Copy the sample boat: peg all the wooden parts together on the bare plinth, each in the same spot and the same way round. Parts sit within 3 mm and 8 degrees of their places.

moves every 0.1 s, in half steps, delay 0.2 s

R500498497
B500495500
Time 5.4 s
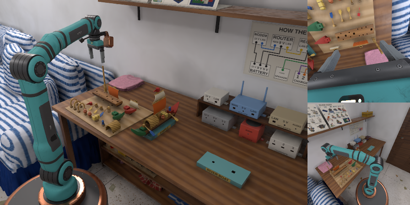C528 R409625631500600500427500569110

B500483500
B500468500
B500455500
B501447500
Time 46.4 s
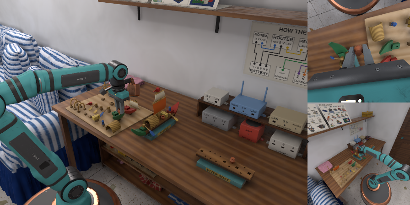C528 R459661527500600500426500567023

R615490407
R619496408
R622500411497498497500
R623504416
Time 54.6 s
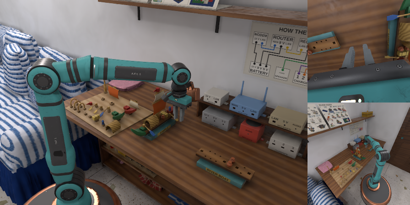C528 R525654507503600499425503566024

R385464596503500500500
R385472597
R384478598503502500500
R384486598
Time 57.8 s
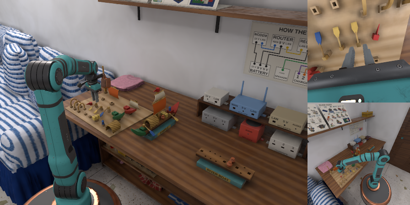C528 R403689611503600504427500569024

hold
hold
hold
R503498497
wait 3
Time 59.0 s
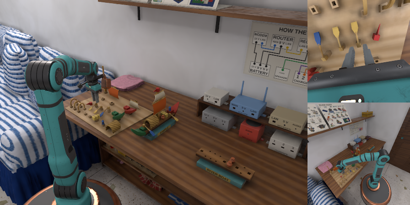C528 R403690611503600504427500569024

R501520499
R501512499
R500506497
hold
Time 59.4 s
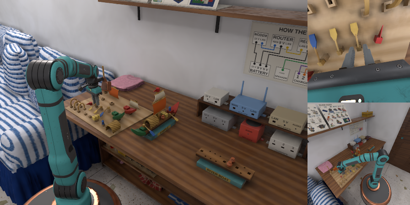C528 R404695611503600504427500569024

hold
R500498497500500500476
hold
hold
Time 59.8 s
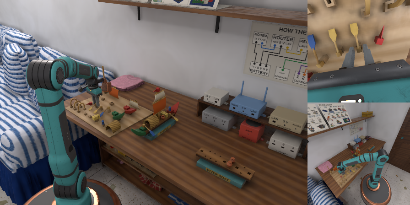C528 R404696611503600504427500569024

hold
hold
hold
hold
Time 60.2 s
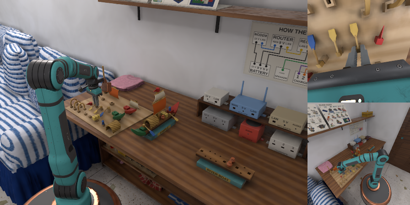C528 R404696611503600503427500569011

R500480497
R500462494
R509436489
R520418478
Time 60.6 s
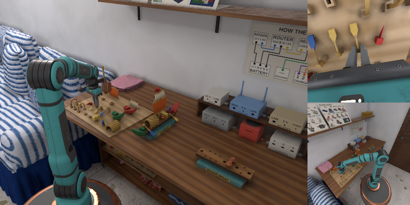C528 R404695611503600503427500569011

R545412460
R568414438
R588426421
R599436413499498499500
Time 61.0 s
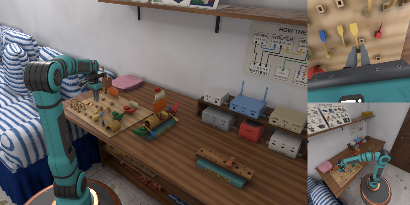C528 R408683608503600504427500569011

R603446408
R605452407
R606452405
R606452405497500500500
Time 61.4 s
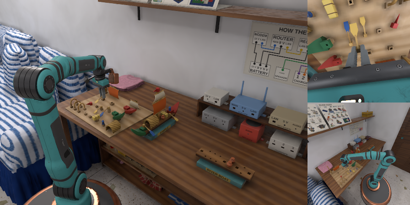C528 R423673594502600504427499568011

R606450405
R604450407
R605446407499498499500
R605446407
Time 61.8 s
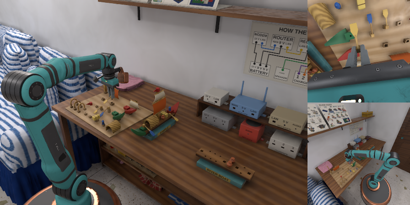C528 R440665579502600503427499568011

R605446407
R604448406
R605448408
R605450405
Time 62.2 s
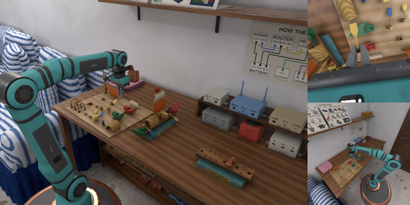C528 R457657565502600503426499567011

R608454405497498500500
R608458405
R610464404
R609468403
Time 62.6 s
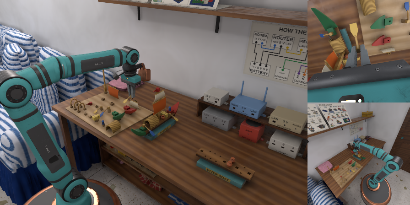C528 R473649550501600503426499567011

R609476400
R612482401496500498500
R612490401
R612496401
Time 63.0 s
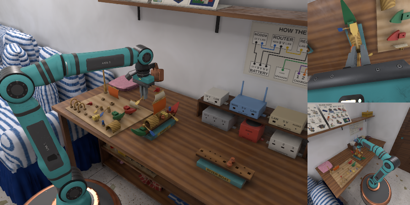C528 R491644535501600503425499567011

R612504401497498500500
R611512399
R613518401
R610524401
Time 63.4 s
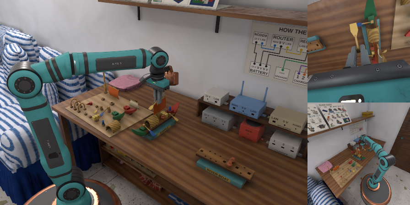C528 R509644520501600502425500566011

R609530403
R609534403
R609538403497498500500
R608540404
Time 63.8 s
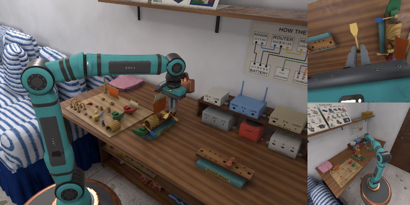C528 R526648504501600501425500566011

R608542405
R607542406
R607542407
R607540407
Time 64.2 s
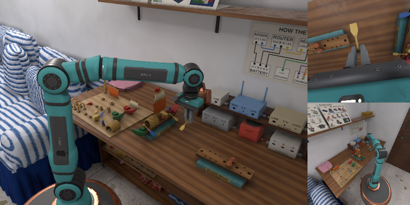C528 R544654489500600501424500565011

R606538405499498498500
R606534405497498500500
R604532407
R606532406
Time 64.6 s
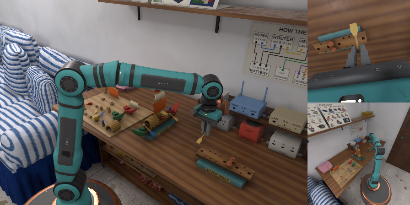C528 R561661474500600501424500565011

R604536406
R602542407
R592552417
R578562428499498498500
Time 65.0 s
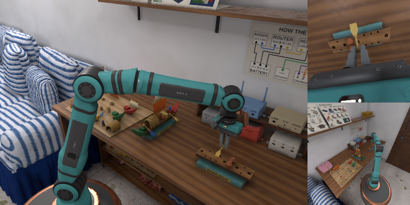C528 R579666459500600500424500565011

R555566451
R532562470
R514548486499500498500
R503532495
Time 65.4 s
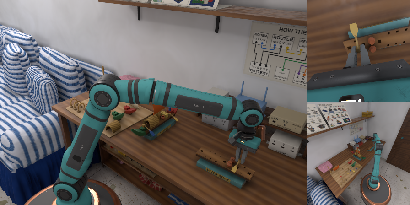C528 R591677448500600500423500564011

R499516498
hold
R497500500
hold
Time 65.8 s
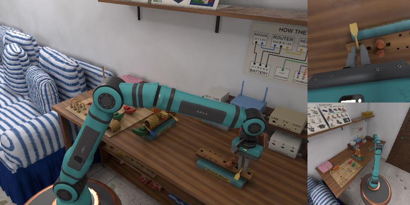C528 R592682447501600499423501564011

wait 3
R496496501
hold
hold
R496496501
hold
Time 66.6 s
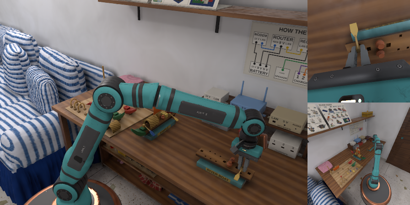C528 R592682447501600499423501564011

hold
R498500501
R498504501
R498508501
R497510500
R497510500
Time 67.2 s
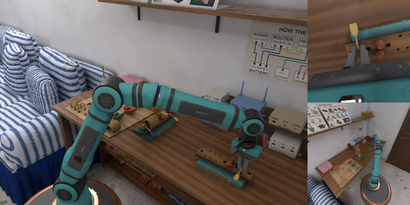C528 R592683448501600499423501564011

R497508500
R497504500
R497502500
hold
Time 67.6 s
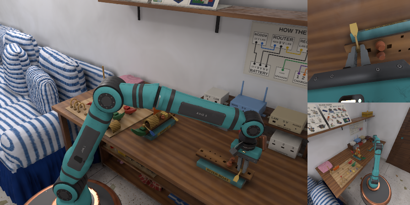C528 R592685448501600499423501564011

hold
hold
R497500500
R497506500
R497510500
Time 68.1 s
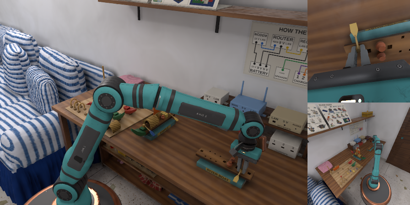C528 R592686448501600499423501564011

R497510500
R497506500
hold
hold
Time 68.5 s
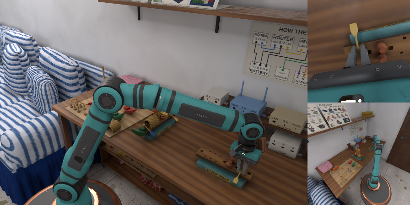C528 R592687448501600499423501564011

R498500501500500500510
R498500501500500500509
hold
hold
hold
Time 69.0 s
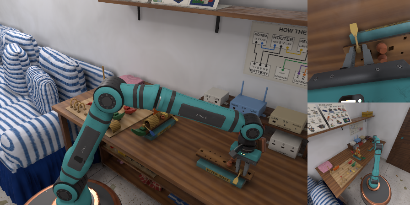C528 R592688448501600499423501564020

hold
R497478500
R496460501
R485446510
R468442524
R442444546
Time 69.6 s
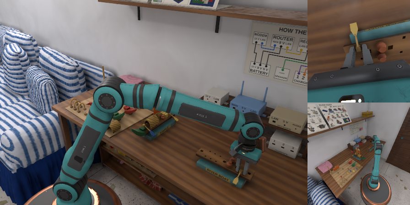C528 R592685448501600499423501564020

R419448568
R402454582
R393456590500502500504
R391458591
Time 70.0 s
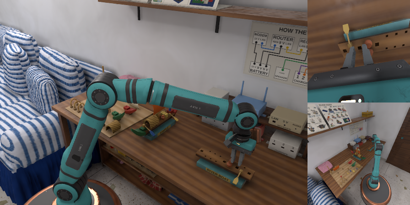C528 R583676455501600499423501564020

R391454592502502499500
R390452590
R392448589
R393444590
